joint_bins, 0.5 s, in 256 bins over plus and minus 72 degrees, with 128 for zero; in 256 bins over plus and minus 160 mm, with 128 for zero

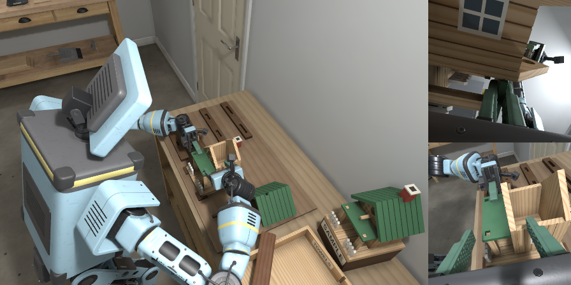R joints 69 77 -47 123 -57 45 -48, 438 -211 1038, 25 85 -47, 96 -28 1, 76. L joints 72 20 -60 81 -43 59 5, 468 -68 972, -29 -96 0, 0 0 100, 8. Torso joints 436. Base. Camera -25 -730 1923, 45 52 -73, 75 -66 0

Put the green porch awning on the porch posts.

128 128 128 128 128 128 128 176 127 127 128 126 128 129 126 0 128 128 128 128
